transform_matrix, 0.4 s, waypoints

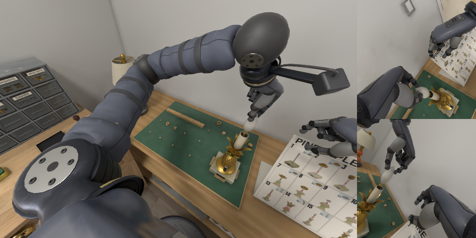R 498 -97 328, 36 34 -87, 63 60 49, 17, tips 15 25 125, 15 69 125, 6 43 74, -10 40 66, -21 39 59. L 456 45 363, 0 0 -100, -94 34 0, 6, tips 15 -32 124, 15 -61 126, 7 -45 64, -10 -41 58, -22 -41 52. Base. Camera 113 51 613, 55 44 -71, 63 -78 0
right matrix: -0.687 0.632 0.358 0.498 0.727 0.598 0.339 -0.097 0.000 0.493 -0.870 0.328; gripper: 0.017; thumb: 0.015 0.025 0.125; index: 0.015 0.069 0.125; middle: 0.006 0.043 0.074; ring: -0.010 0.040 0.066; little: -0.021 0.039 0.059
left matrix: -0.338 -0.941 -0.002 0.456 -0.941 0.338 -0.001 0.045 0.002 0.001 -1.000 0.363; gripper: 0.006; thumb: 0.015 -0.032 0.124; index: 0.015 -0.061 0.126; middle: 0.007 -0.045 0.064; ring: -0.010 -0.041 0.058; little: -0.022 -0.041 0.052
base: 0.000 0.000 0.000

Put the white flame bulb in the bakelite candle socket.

right matrix: -0.693 0.631 0.350 0.497 0.721 0.604 0.339 -0.097 0.002 0.487 -0.873 0.329; thumb: 0.016 0.025 0.125
left matrix: -0.349 -0.937 0.005 0.458 -0.937 0.349 -0.011 0.044 0.008 -0.009 -1.000 0.360; gripper: 0.000; thumb: 0.016 -0.039 0.122; index: 0.017 -0.053 0.123; little: -0.021 -0.041 0.052
base: 0.000 0.000 -0.001
